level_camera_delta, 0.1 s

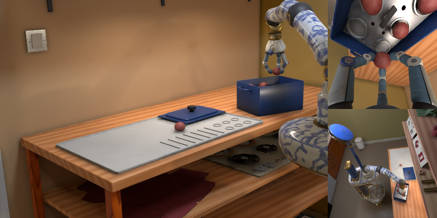R 512 334 1980, 12 98 16, -54 -7 84, 37, tips 0 -27 146, 24 14 146, -21 13 146. Base. Camera 505, -1 25 97, 100 4 0

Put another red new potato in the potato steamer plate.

R501508501500500500485t500515494i482489492m517490491 B500500500
